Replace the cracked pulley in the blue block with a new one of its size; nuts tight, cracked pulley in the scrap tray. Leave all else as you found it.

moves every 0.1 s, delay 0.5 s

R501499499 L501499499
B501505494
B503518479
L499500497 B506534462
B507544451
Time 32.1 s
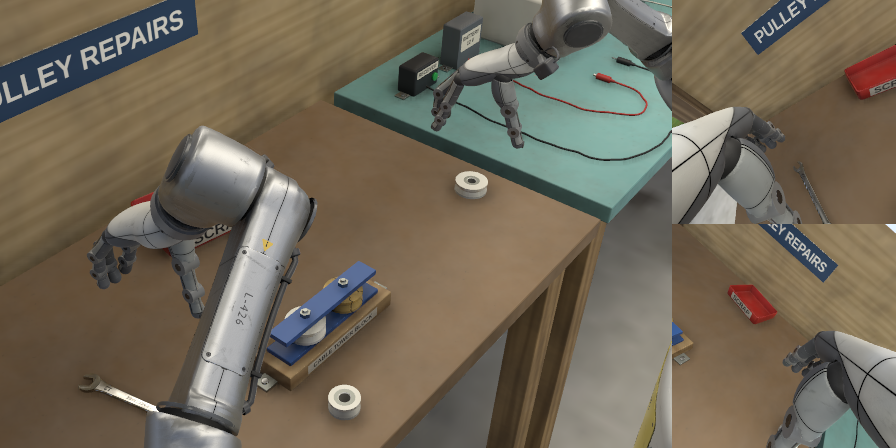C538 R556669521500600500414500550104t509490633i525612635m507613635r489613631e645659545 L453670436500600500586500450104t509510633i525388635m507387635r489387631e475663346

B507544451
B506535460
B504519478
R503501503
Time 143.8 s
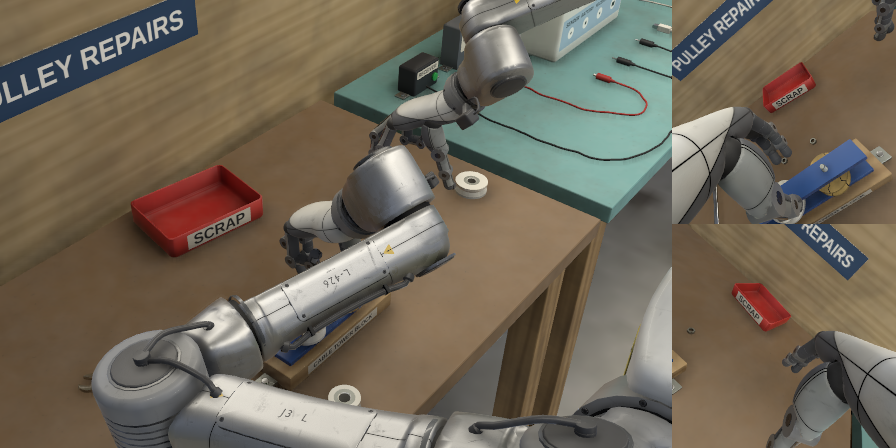C538 R533687520500600500414500550104t509491633i526612635m507613635r489543571e631594518 L501691466500600500576500435047t513481634i526418635m506418635r489456571e464656382

L500512498
L500508499
L500507499
L500505499
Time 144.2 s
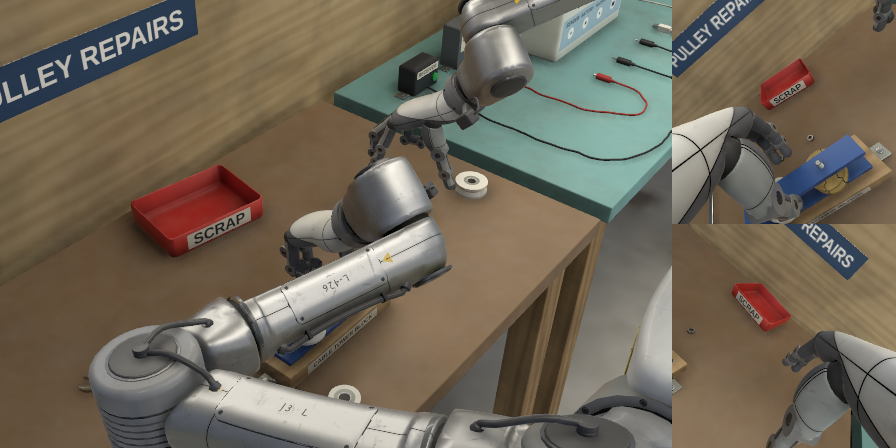C538 R533687520500600500414500550104t509490633i526612635m507613635r489543571e631594518 L501696466500600500577500436047t513481634i526418635m506418635r489456571e463655381

hold
hold
L500499498t500498500i500501500m500501500
Lt501495500i500504500m500504500
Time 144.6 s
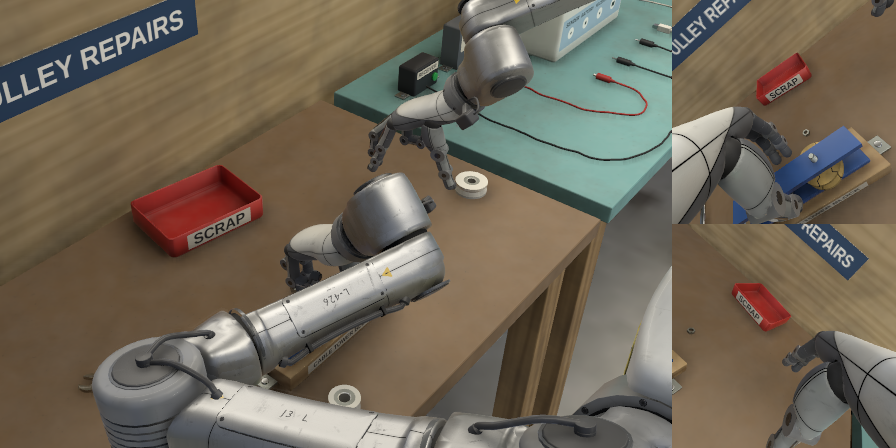C538 R533687520500600500414500550104t509490633i526612635m507613635r489543571e631594518 L500701466500600500577500436047t513481634i526418635m506418635r489456571e463658381

Lt501492500i500508500m500507500
Lt502490500i500510500m500510500
Lt500496500i500501500m500501500
Lt500495499i500502499m500502499r500500499
Lt501490497i499505498m500504498r500500497
Lt501484495i499508498m500508497r500500497
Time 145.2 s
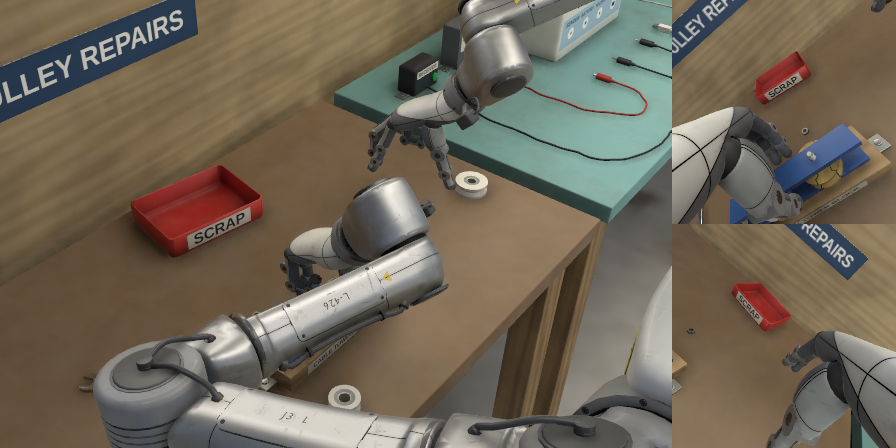C538 R533687520500600500414500550104t509490633i526612635m507613635r489543571e631594518 L500702466500600500577500436041t514478634i526420635m506421635r489456571e463658380

Lt501485496m500507498r500500497
L500496499t501485496i499507499m500507498r500500497
L500493499t501485496r500500497
L500491499t501485496r500500497
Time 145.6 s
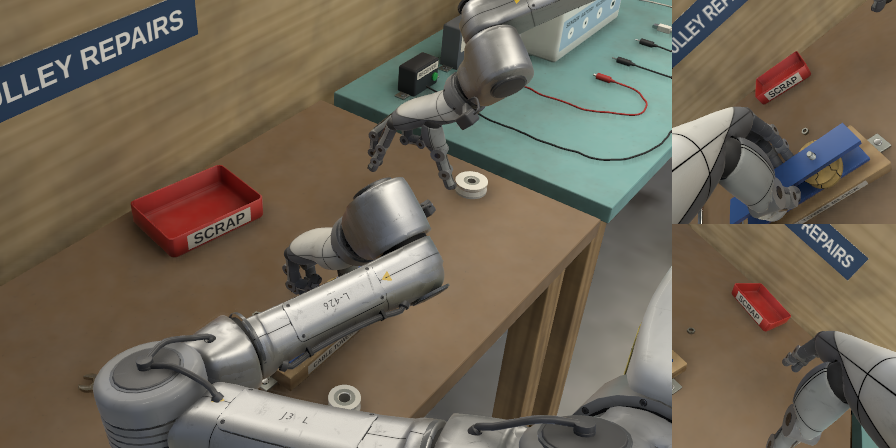C538 R533687520500600500414500550104t509490633i526612635m507613635r489543571e631594518 L500702466500600500577500436029t515471634i525426635m506426635r489456570e463658380

L500490499t501485496r500499497
L500490499t501485496r500499497
L500490498t501485496r500499497
L500493498t501485496r500499498
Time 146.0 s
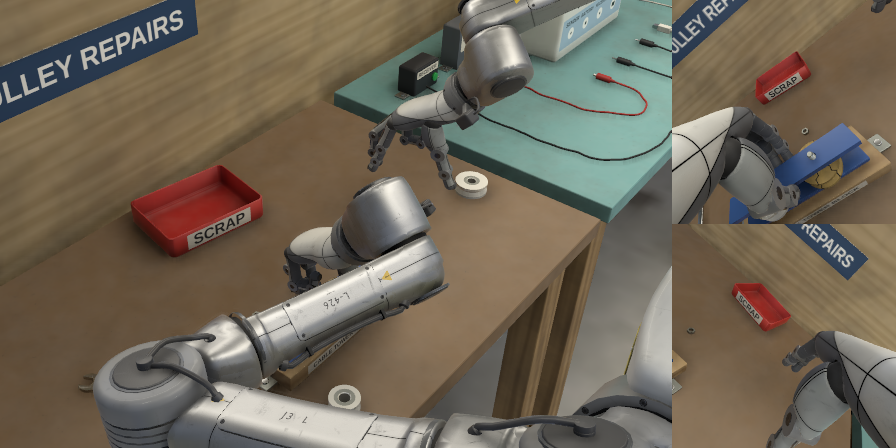C538 R533687520500600500414500550104t509490633i526612635m507613635r489543571e631594518 L500701466500600500577500436027t515471634i525427635m507427635r489456566e463658381

Lt501485496
Lt501485496r500498499
Lt501485496
L501498499t500485496
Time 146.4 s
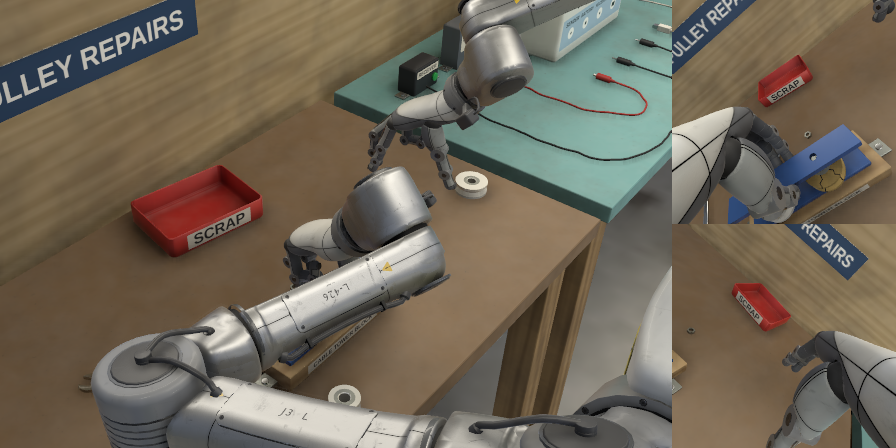C538 R533687520500600500414500550104t509490633i526612635m507613635r489543571e631594518 L500697466500600500577500436027t515471634i525427635m507427635r489455562e463656381

L500493499t500485496
L499485498t500485496
L492479490500504500500t500485496
L483478480500508500500t500485496e484483467
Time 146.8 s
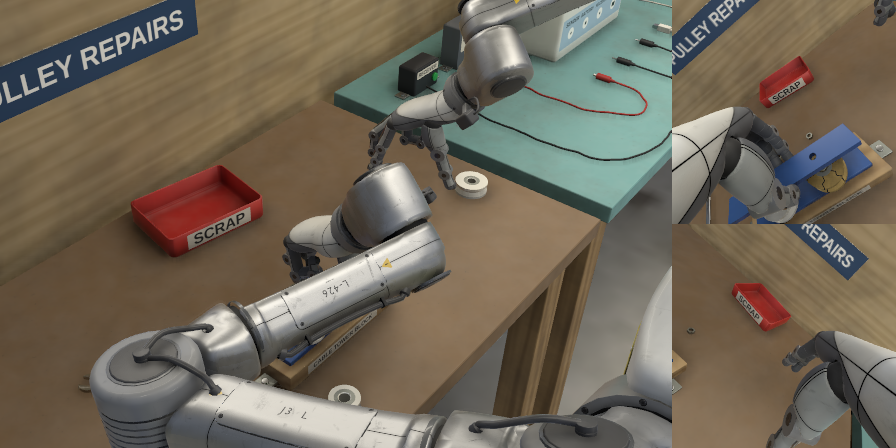C538 R533687520500600500414500550104t509490633i526612635m507613635r489543571e631594518 L500697466500600500577500436027t515471634i525427635m507427635r489453560e463656381

L473481470500512500500t500485496
L467486464500515500500t500485496
L464489462500517499500t500485496
R500499498t500501500m500498500 L464490462500517499500t500485496
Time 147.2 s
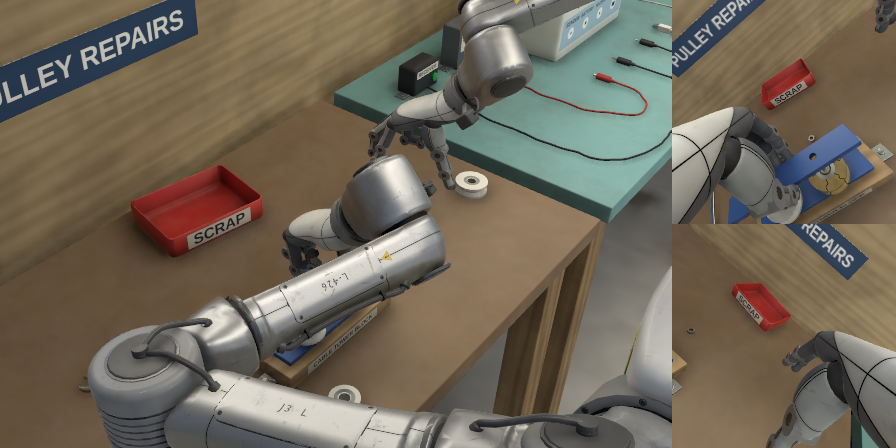C538 R533687520500600500414500550104t509490633i526612635m507613635r489543571e631594518 L499692465500600500575500434027t515471634i525427635m507427635r489453560e462653379

R497500493t501504501i500496501m500495501 L465490462500516500500t500485496e496483431
R493501485500501500500t501507501i500493501m500492501e484498500 L465490462500516500500t500485496
R486502473t502510501i500491500m500490500e471494499 L464489462500516500500t500486496i500507498
R480502462500502500500i500491499m500489499 L463488462500516500500t500486496
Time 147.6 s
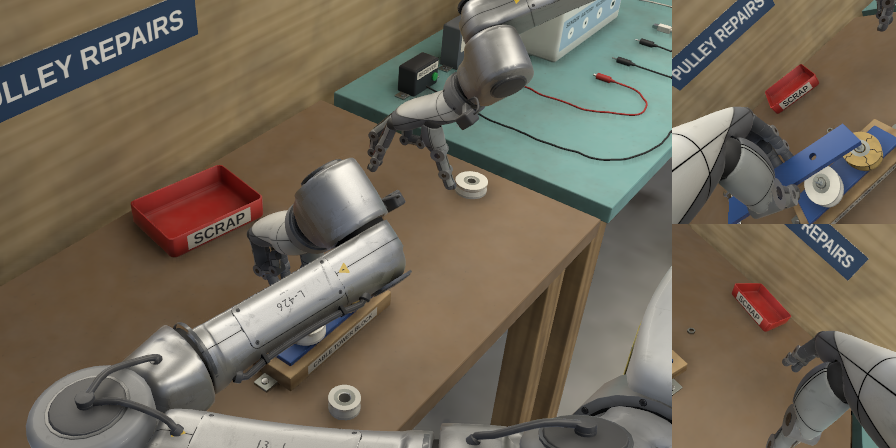C538 R533687520500600500414500550104t509490633i526612635m507613635r489543571e631594518 L486686452500600500560500420027t515471634i525427635m507427635r489453560e455647355

R476505454500502499500t501504499i500492500m500496500 L464491462500517499500t500486496
R474504451501502499500t501504499i500497500m500496500 L464489463500517499500t500485496
R473504450501503500500t500502499i500497500m500497500e444495487 L465489463500516500500t500485496
R474504450500503501500t501503500e443497483 L466489463500516501500t500486496
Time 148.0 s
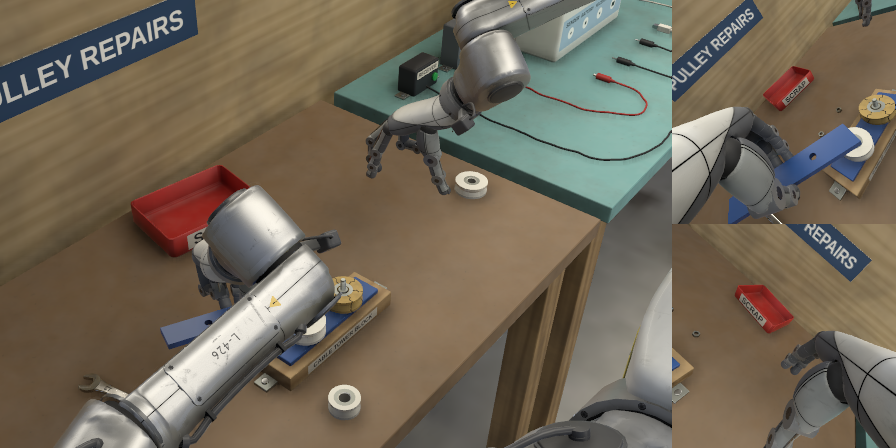C538 R530687514499600500414500551091t510497635i526604636m507604636r489543571e626592518 L471681436500600500539500408027t515471634i525427635m507427635r489453560e455638327

R475504452i500499500e447499482 L468490465500516500500t500486496
R477504455500502500500t500501500 L470491468500514500500t500486496
R482503465t500501500m500499500 L478493476500511500500t500486496
R488502477t500505500i500497500m500497500r500500499 L486495484499508500500t500486497
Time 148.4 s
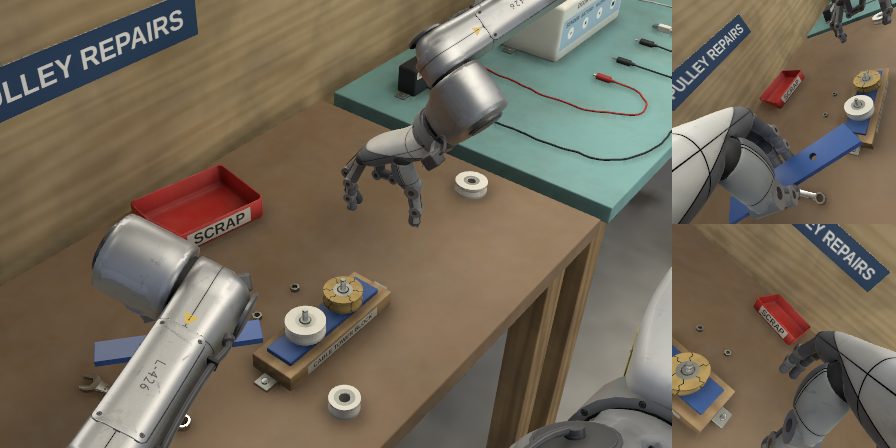C538 R519689494501600500416500554077t511504634i525597636m507597635r489543571e605590514 L455678420501600500516500401027t515471633i526427635m507427635r489453560e461630307

R496501489t500510500i500495500m500495500r500500497 L494495492499505501500t500486497
R500500497t500499500i500501500m500501500r500500501 Lt500486496
Rt499496500 L502498500t500485496
Rr500500502 Lt500485496
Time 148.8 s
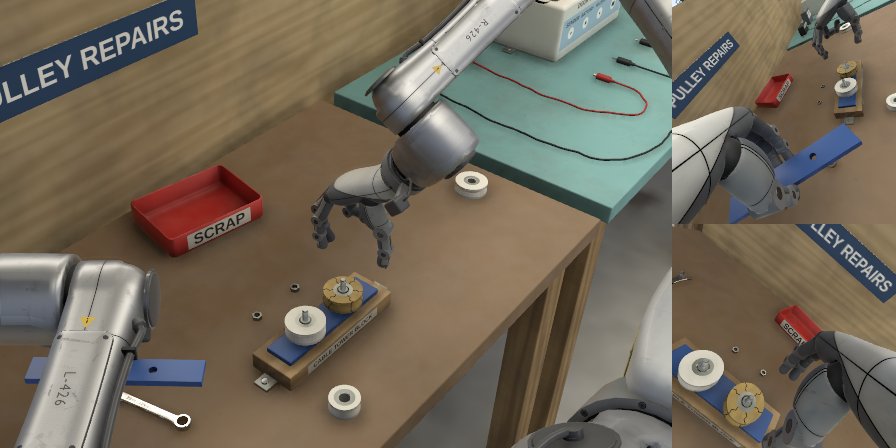C538 R508691476501600501418500557074t511505634i525596636m507596635r489543571e585590506 L442675407501600501496501400027t515471633i526427635m507427635r489453560e465625298

Lt500486496
Lt500486496
R502499500 L502499501t500486496
R503499502 L503499502t500486496
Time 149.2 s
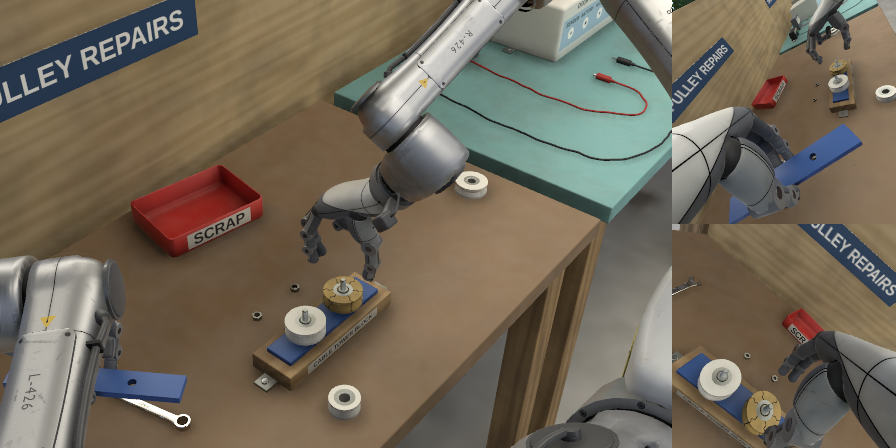C538 R507692473500600500418500557071t512508634i525595636m507595635r489543571e582590505 L440674405500600500491500400027t515471634i526427635m507427635r489453560e466624298

Lt500486496
Lt500486496
Lt500486496
R502500500500501500500 Lt500486496
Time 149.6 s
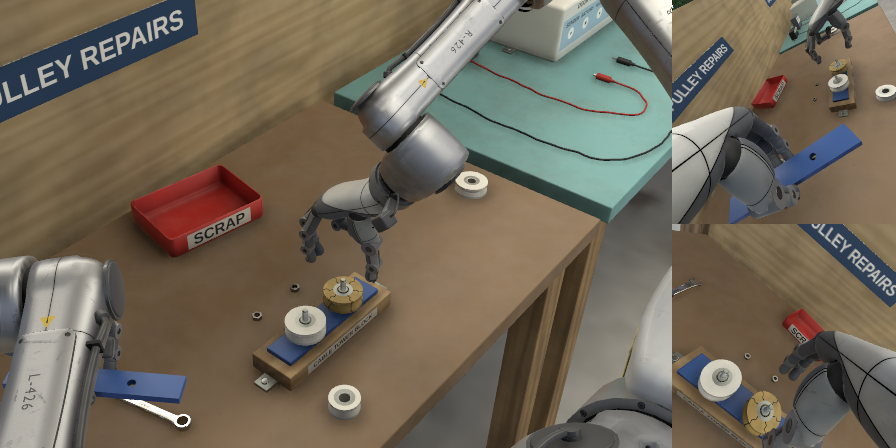C538 R506692473500600500418500557073t511506634i525596636m507596635r489543572e582590505 L440674405500600500491500400027t515471634i526427635m507427635r489453560e466625298

R502501500 Lt500486497
R502506500 Lt500486497
R502512499 Lt500486496
R502519499 Lt500485496
R502522499 Lt500485496
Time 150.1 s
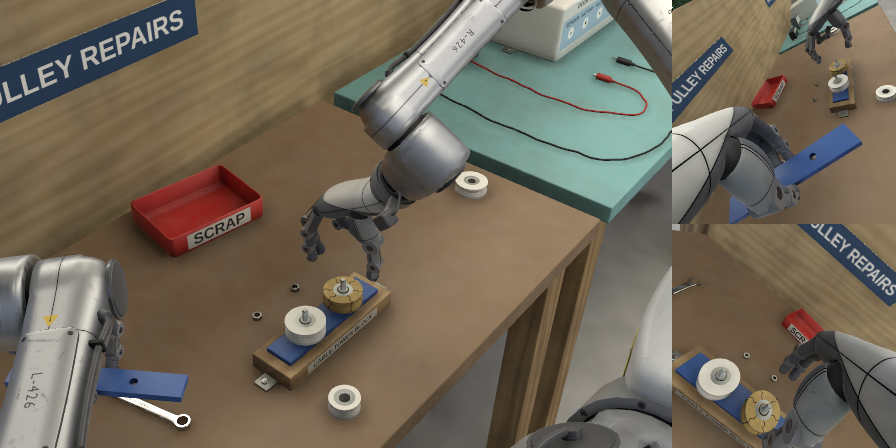C538 R507692474500600500418500557073t511506634i525596636m507596635r489543572e582590505 L440674405500600500491500400027t515471634i526427635m507427635r489453560e466625298

R501519500 Lt500486496
R502515500e492510500 Lt500486496
R502511500e493507499 Lt500486496
R502509500 Lt500486496
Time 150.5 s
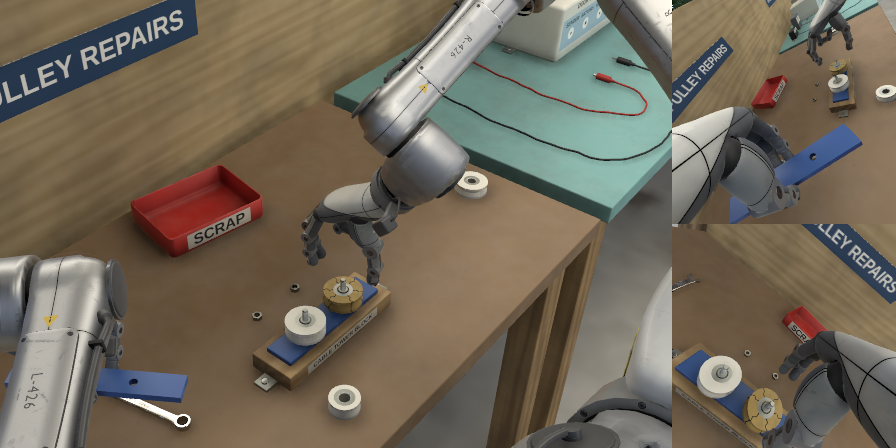C538 R507695473500600500418500557073t511506634i525596636m507596635r489543572e579594506 L440674405500600500491500400027t515471634i526427635m507427635r489453560e466625298

R502505500 Lt500486496
Lt501486496
Lt501486496
Rt500501500i500499500m500498501 Lt501486496
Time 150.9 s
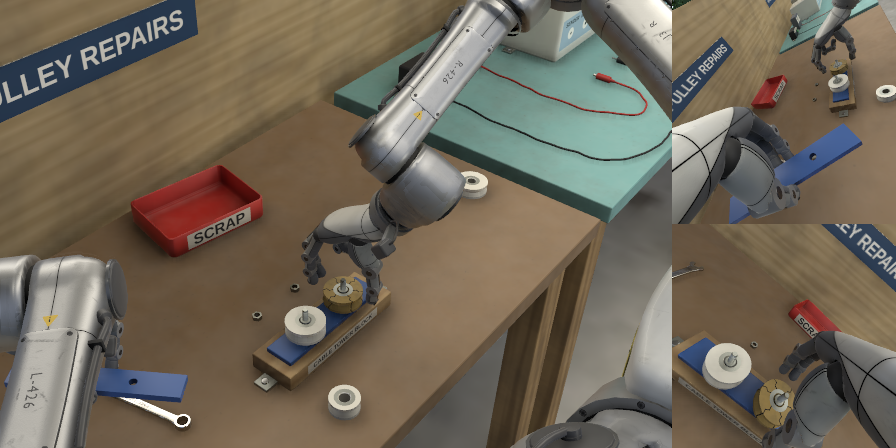C538 R507703473500600500418500557073t511506634i525596636m507596635r489543572e576598506 L440674405500600500491500400027t515471634i526427635m507427635r489453560e466625298

Rt501504500i500496500m500495501 Lt501486497
Rt501508500i500492500m500492500 Lt501486497
R501500500t502510500i500490500m500490500 Lt501486497
Rt502510500i500490500m500489500 Lt501486496
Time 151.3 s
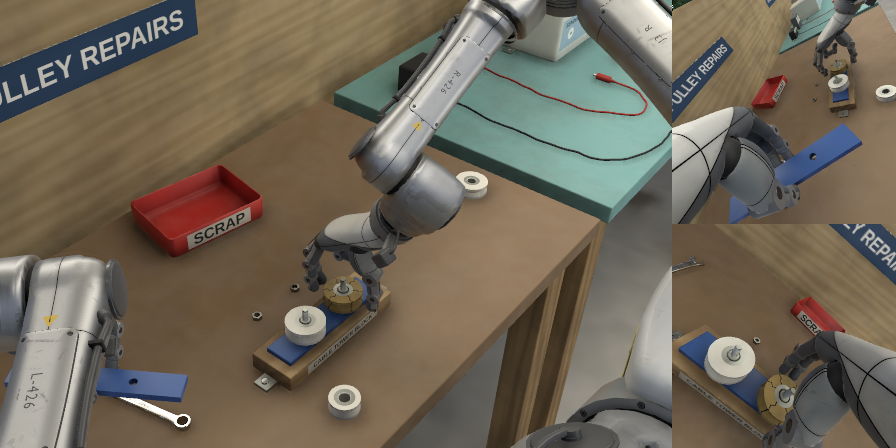C538 R507705473500600500418500557073t511506634i525596636m507596635r489543572e575599506 L440674405500600500491500400027t515471634i526427635m507427635r489453560e466625298

Rt502510500i500490500m500489500 Lt501486496
Rt502509500i500494500m500494500 Lt501486496
Rt500500499i500499500m500498499 Lt501486496
Rt500504499i500498499m500496498r500500499 Lt501486496
Rt500509499i499495499m500494498r500500497 Lt501486496
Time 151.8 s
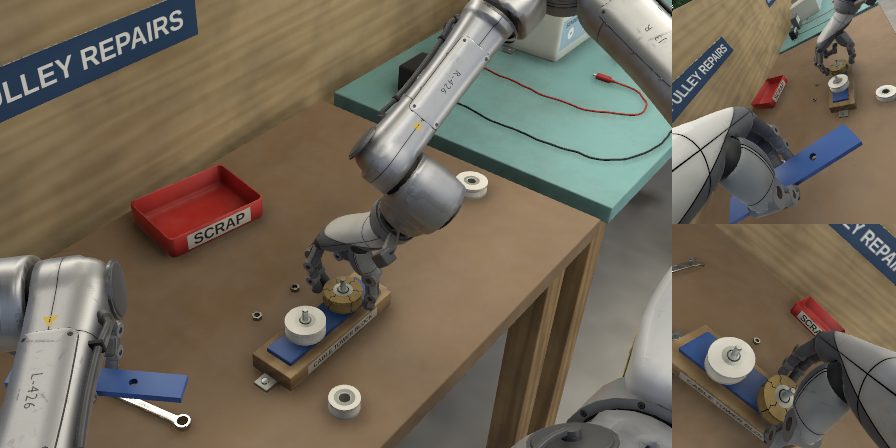C538 R507706473500600500418500557054t513515634i525586636m507585636r489543572e575599506 L440674405500600500491500400027t515471634i526427635m507427635r489453560e466625298

R502498499t501511499i499494499m500494498 Lt501486496
R502494499t501512498i499493499m500492498r500500497 Lt501486496
R502489500t501511498r500500497 Lt501486497
R502486500t500511498r500500497 Lt501486497
R502486499t500511498r500501497 Lt501486497
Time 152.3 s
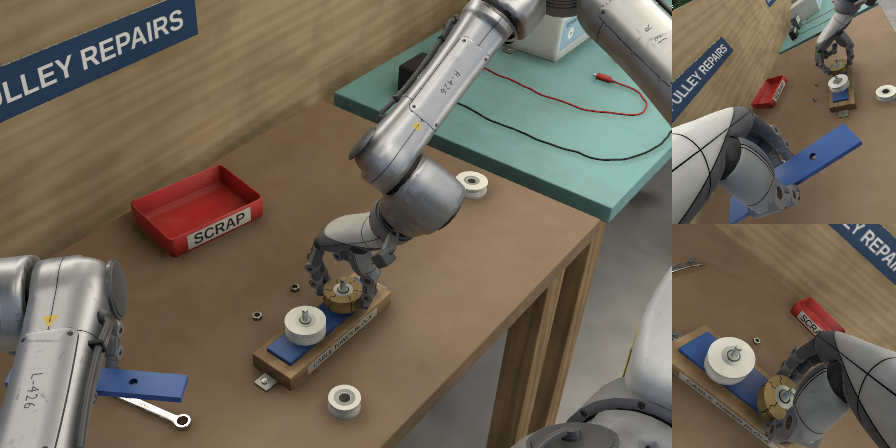C538 R507706473500600500418500557047t513518634i526582635m507581636r489543571e575599506 L440674405500600500491500400027t515471634i526427635m507427635r489453560e466625298

R501484500t500511498r500501497 Lt501486496
R501481500t500510499r500501497 Lt501486496
R502480500t500511498r500501497 Lt501486496
R502483500t500512498 Lt501486496i499507498
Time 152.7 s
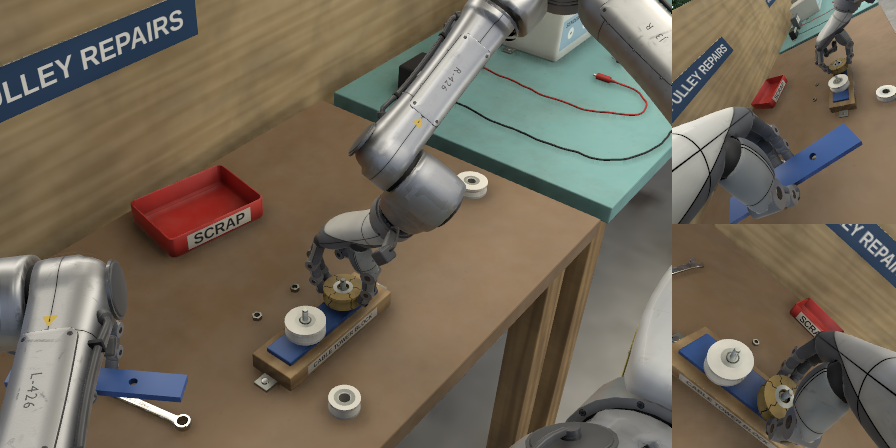C538 R507703473500600500418500557046t513519634i526581635m507581635r489543567e577597506 L440674405500600500491500400027t515471634i526427635m507427635r489453560e466625298

R501490500t501512498r500501498 Lt501486496
Rt500512499r500501499 Lt501486496
R501499500t500511499r500501499 Lt501486497
Rt500512498 Lt501486497
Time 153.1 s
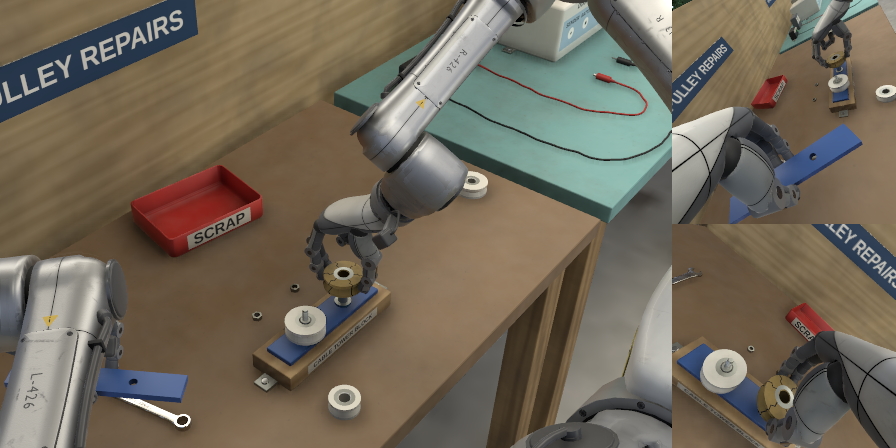C538 R507696473500600500418500557046t513519634i526581635m507580635r489545563e580592505 L440674405500600500491500400027t515471634i526427635m507427635r489453560e466625298

Rt500512498 Lt501486497
Rt500512498 Lt501485496 B507500500
Rt500511498 Lt501485496 B518500500
Rt500511498 Lt501486496 B530500501
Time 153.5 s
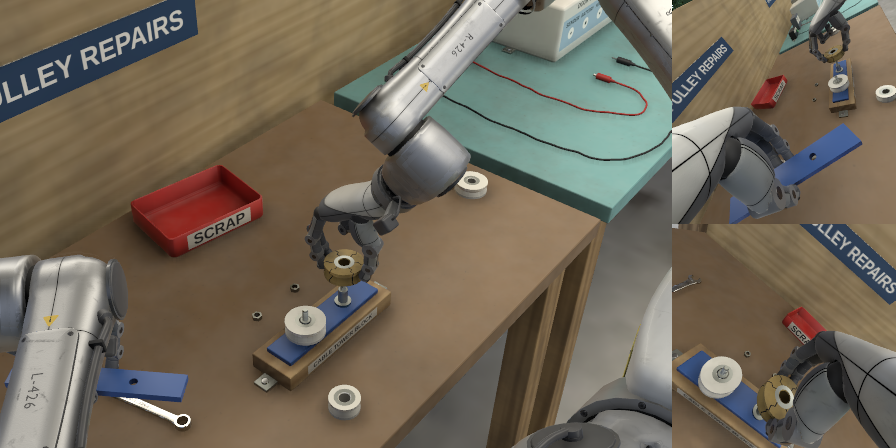C538 R507693473500600500418500557046t513519634i526580635m507580635r489546561e581591505 L440674405500600500491500400027t515471634i526428635m507427635r489453560e466625298

Rt500512498 Lt501486496 B539501501
Rt500512499m499494499 Lt501486496 B544501500
Rt500512499 Lt501486496 B545500500
Rt500512499 Lt501486496 B542500501
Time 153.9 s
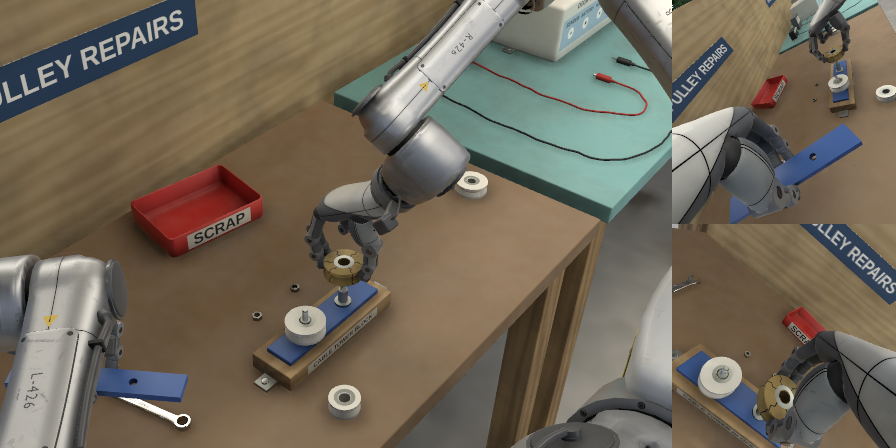C538 R506692474500600501418500557045t513519634i526580635m507580635r489546560e579591507 L440674406500600500491500400027t515471634i526428635m507427635r489453560e463625300

Rt500512498 Lt501486497 B535500501
Rt500512498 Lt501486497 B524501500
Rt500512498 Lt501486497 B511500500
Rt500511498 Lt501485496
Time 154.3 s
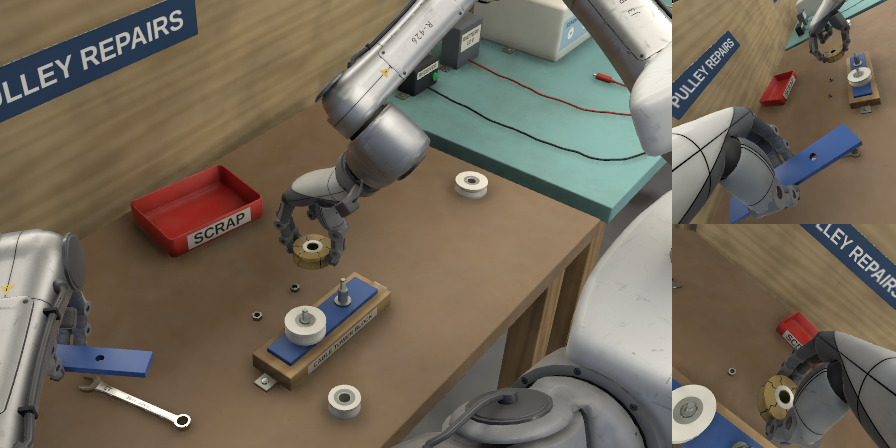C538 R492693485501600500418501557046t513519634i525580635m507580636r489546560e565591518 L425675417500600500491500400027t515471634i526428635m507427635r489453560e449625311

Rt500511498 Lt501485496
Rt500511498 Lt501486496
Rt500512499 Lt501486496
Rt500512499 Lt501486496
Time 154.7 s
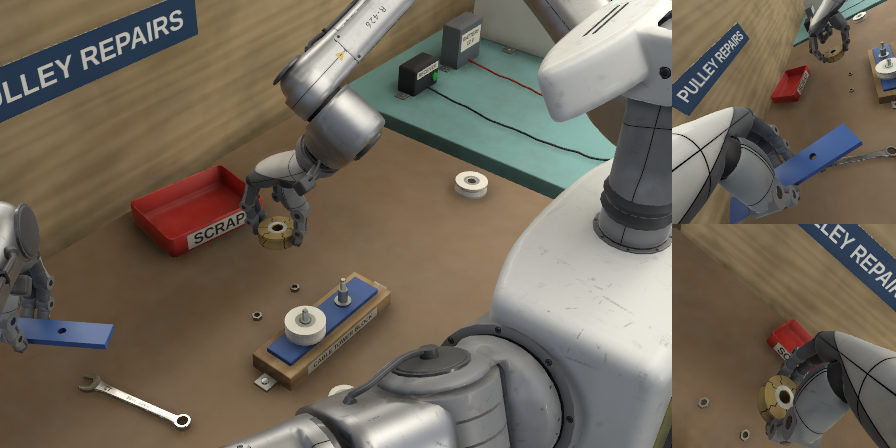C538 R482693493501600500418501557045t513519634i525581635m506580636r489546560e556591525 L415675425500600500492500400027t515471634i526428635m507427635r489453560e441624317

Rt500512499 Lt501486496
Rt500512498 Lt501486496
Rt500511498 Lt501486496
Rt500511498 Lt501486497
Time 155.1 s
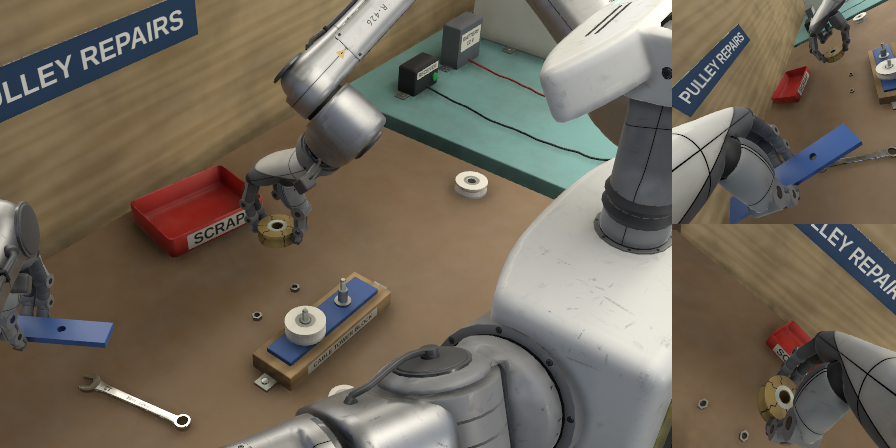C538 R483692492500600500418500557045t513519634i525580635m506580636r489546560e557591525 L417674424500600500492500400027t515471634i526428635m507427635r489453560e442625317

Rt499511498m501493498 Lt501486497
R499500503500502500500t499512498 Lt501486497
R495499508500507500500t499512498 Lt501485496
R489499515500513500500t499512498m500494498 Lt501485496
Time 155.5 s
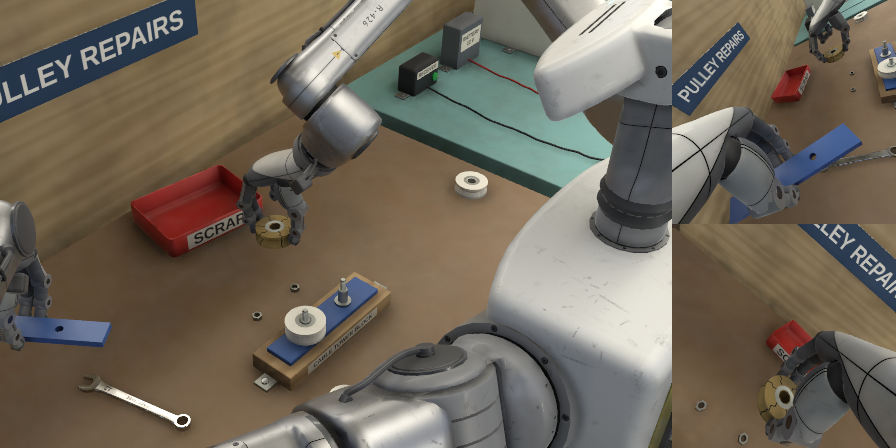C538 R482693493500600500418500557045t513519634i525581635m506580636r489546560e557591525 L416674425500600500492500400027t515471634i526428635m507427635r489453560e442625317

R481500524500521500500t499511498 Lt501485496
R475501531500527501500t499511498 Lt501486496
R471501535500531501500t499512498 Lt501486496
R469500537501533500500t499512499 Lt501486496
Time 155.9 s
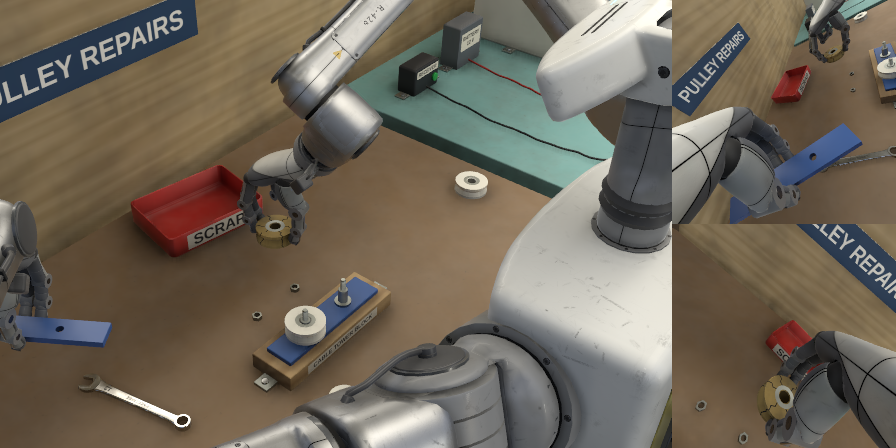C538 R482693494500600500419500559045t513519634i526580635m507580636r489546560e556591525 L416674425500600500492500400027t515471634i526428635m507427635r489453560e441625318

R469500537501533500500t499512499
R469500537501533501500t499512499
R469501538501533501500t499512498
R470501537501532501500t499512498
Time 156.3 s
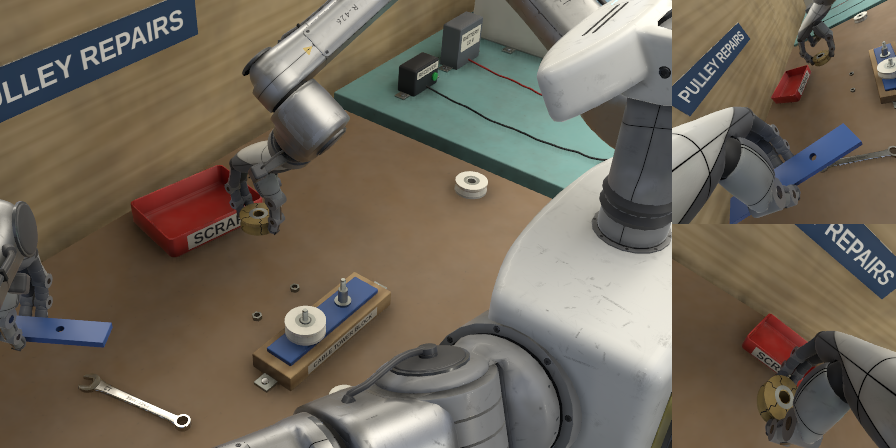C538 R473693504500600500443501582045t513519633i526580635m507580635r489546560e548596522 L416674425500600500492500400027t515471634i526428635m507427635r489453560e441625317

R473501534501530501500t499512498
R478500528501525501500t499511498
R485499520501518501500t499511498
R492499512501510501500t499511498
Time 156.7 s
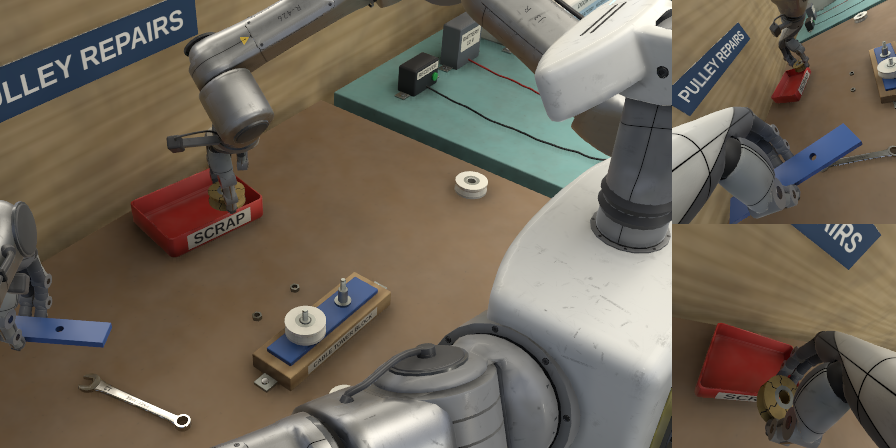C538 R459694520501600500488501599045t513519634i526580635m507580635r489546560e535606516 L416674425500600500492500400027t515471634i526428635m507427635r489453560e442625317

R498499505501504501500t499512498
Rt499512498
Rt499511499
Rt499511499
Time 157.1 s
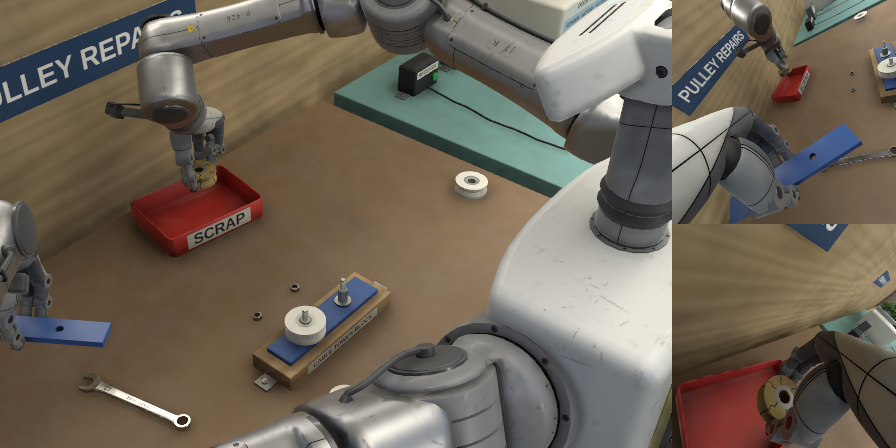C538 R448695534501600499528501596045t513519634i526580635m507580635r489546560e523619508 L416674425500600500492500400027t515471634i526428635m507427635r489453560e442625317

R502501500t499512498
R502508502t499512498
R503516503t499512498
R503526502t499511498
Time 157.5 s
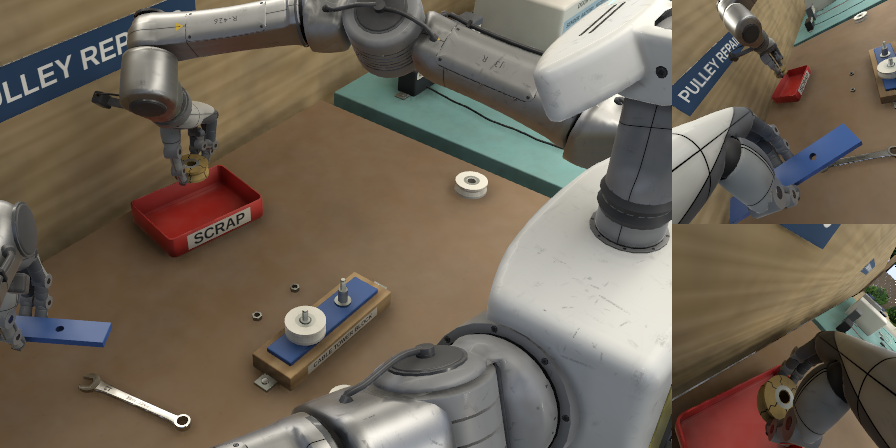C538 R446695536500600500534500594045t513519634i526580635m507580635r489546560e522620506 L416674425500600500492500400027t515471634i526428635m507427635r489453560e442625317

R502530501t499511498
R502526501t499511498
R502520500t499512499
R502513500t499512499
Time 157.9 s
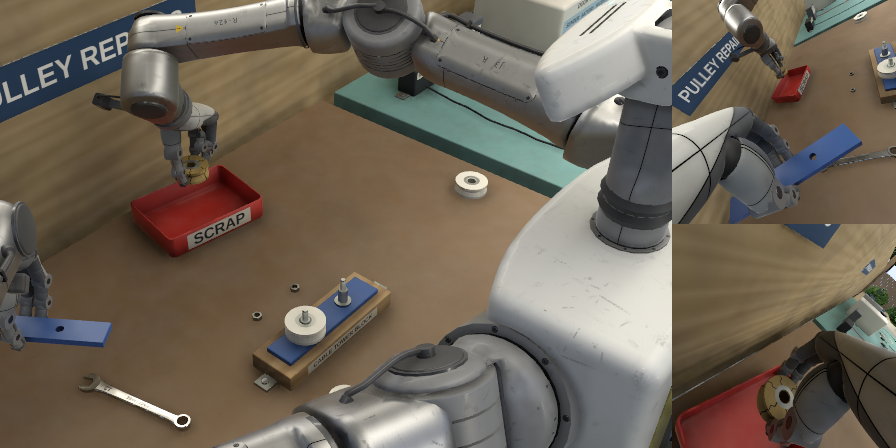C538 R446697536500600500534500594045t513519634i526580635m507580635r489546560e522623506 L416674425500600500492500400027t515471634i526428635m507427635r489453560e442625317

R503509500t499512499
R502507500t499512498
R502506499t500507499i500497499m500496499
R502503499t500501500i500499500m500499500
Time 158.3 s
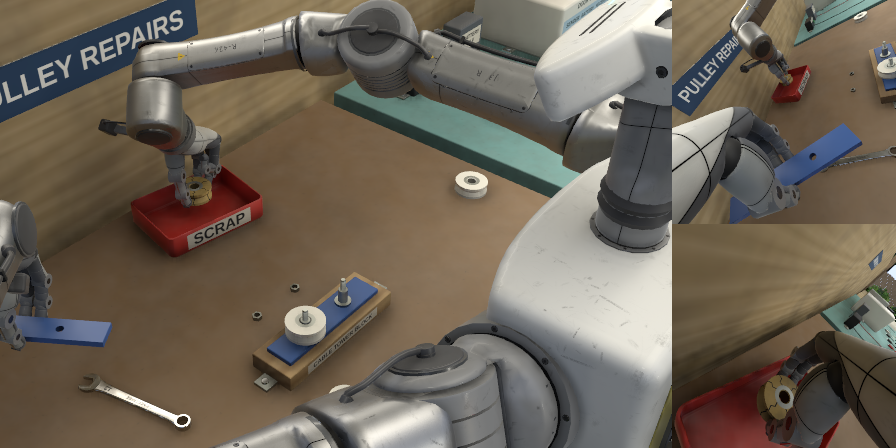C538 R446709537500600500534500594045t513519634i526580635m507580635r489546560e520630506 L416674425500600500492500400027t515471634i526428635m507427635r489453560e442625317

Rt500499500i500501500m500501500
R502499500
Rt500499500i500501500m500501500
Ri500501500m500501500
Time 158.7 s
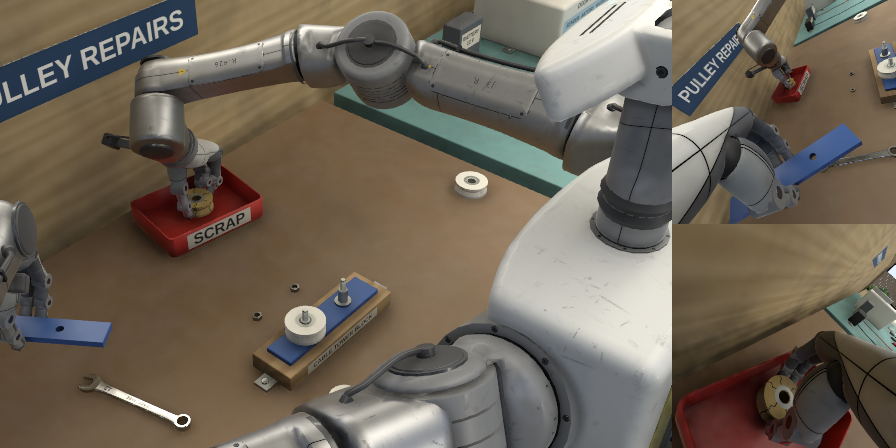C538 R446713537500600500534500594045t513519634i526580635m507580635r489546560e520633505 L416674425500600500492500400027t515471634i526428635m507427635r489453560e442625317

Rt499496500i500504500m500505500
Rt499492500i500508500m500509500r500498504
Rt499494500i500508500r500497507
Rt500498500r500498508
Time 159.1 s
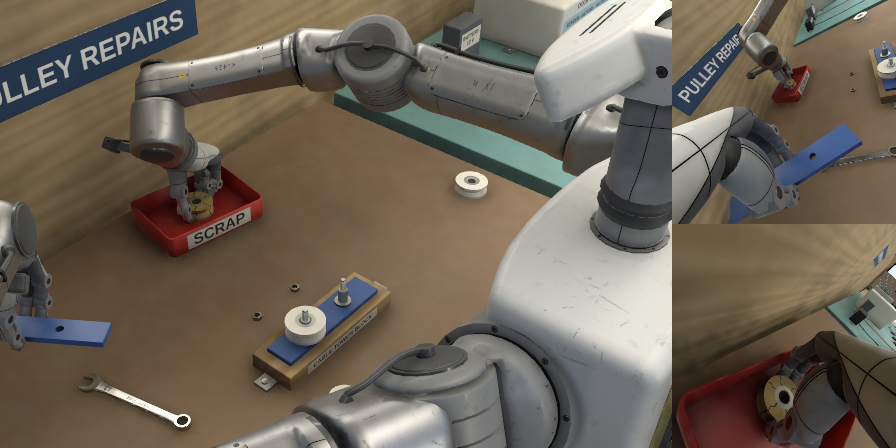C538 R446714537500600500534500594049t513517634i526582635m507582636r489546560e520633505 L416674425500600500492500400027t515471634i526428635m507427635r489453560e442625317

Rr500499506
Rr500500504
R502496500
R502489500
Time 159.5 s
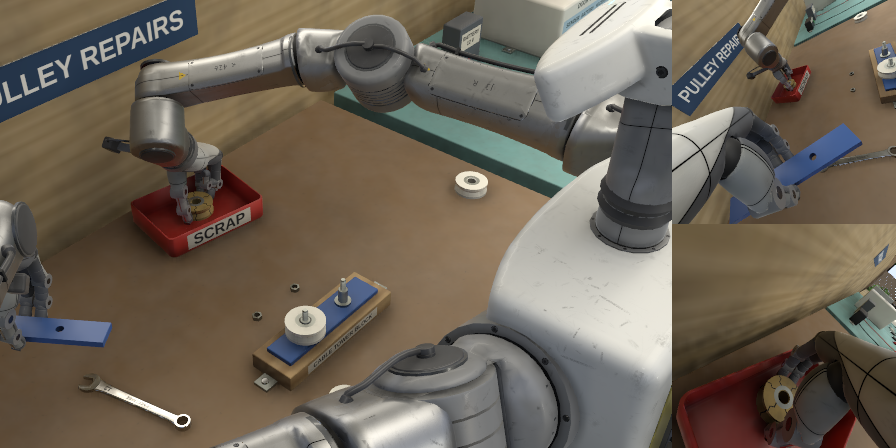C538 R446714537500600500534500594061t512511634i526588635m507589636r489545563e520633505 L416674425500600500492500400027t515471634i526428635m507427635r489453560e442625317

R502481500
R502473500
R502470500
R503476499
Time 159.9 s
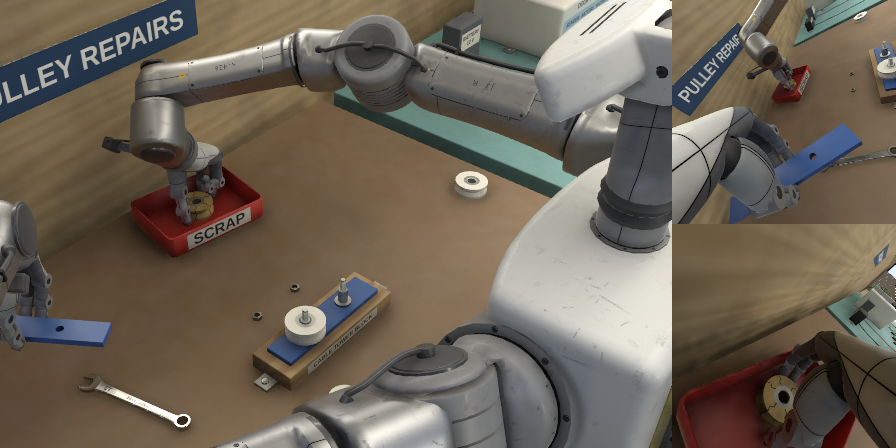C538 R446714537500600500534500594064t512511634i526591635m507591636r489543570e520633505 L416674425500600500492500400027t515471634i526428635m507427635r489453560e442625317

R502484499
hold
hold
hold
